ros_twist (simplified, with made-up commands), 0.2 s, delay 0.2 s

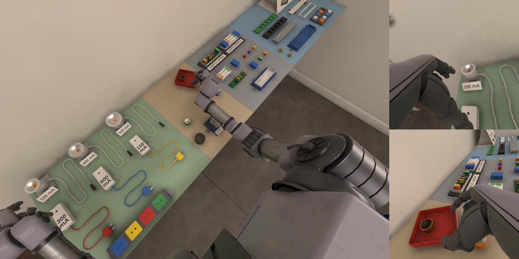R 593 -477 86, 69 15 -71, 14 -99 -7, 35, tips 15 12 124, 24 81 126, 5 43 74, -11 40 65, -27 38 59. L 589 419 157, 19 -3 -98, -88 -46 -15, 96, tips 15 12 123, 26 -105 124, 5 -106 125, -16 -106 122, -40 -102 103. Base. Camera 198 -41 793, 24 -27 -93, -74 -67 0

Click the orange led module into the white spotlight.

right_twist: {linear: {x: -0.122, y: 0.002, z: -0.047}, angular: {x: 0.01, y: -0.06, z: -0.73}}
right_gripper: {position: 0.036}
right_thumb: {thumb_x: 0.000, thumb_y: 0.000, thumb_z: 0.000}
right_index: {index_x: 0.000, index_y: 0.000, index_z: 0.000}
right_middle: {middle_x: 0.000, middle_y: 0.000, middle_z: 0.000}
right_ring: {ring_x: 0.000, ring_y: 0.000, ring_z: 0.000}
right_little: {little_x: 0.000, little_y: 0.000, little_z: 0.000}
left_twist: {linear: {x: 0.000, y: 0.000, z: 0.000}, angular: {x: 0.00, y: 0.00, z: 0.00}}
left_gripper: {position: 0.096}
left_thumb: {thumb_x: 0.000, thumb_y: 0.000, thumb_z: 0.000}
left_index: {index_x: 0.000, index_y: 0.000, index_z: 0.000}
left_middle: {middle_x: 0.000, middle_y: 0.000, middle_z: 0.000}
left_ring: {ring_x: 0.000, ring_y: 0.000, ring_z: 0.000}
left_little: {little_x: 0.000, little_y: 0.000, little_z: 0.000}
cmd_vel: {linear: {x: 0.000, y: 0.000}, angular: {z: 0.00}}
